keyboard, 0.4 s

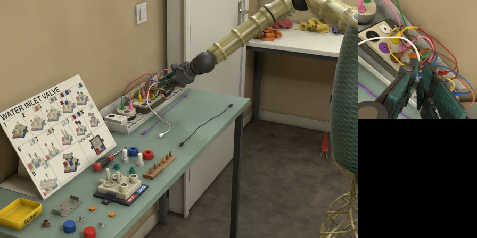R -60 794 2140, -71 56 42, 16 -46 87, 10. Base. Camera 906, 0 41 91, 100 0 0

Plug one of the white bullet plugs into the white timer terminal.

> a56 f1 s41 k7 e6 j24 x10
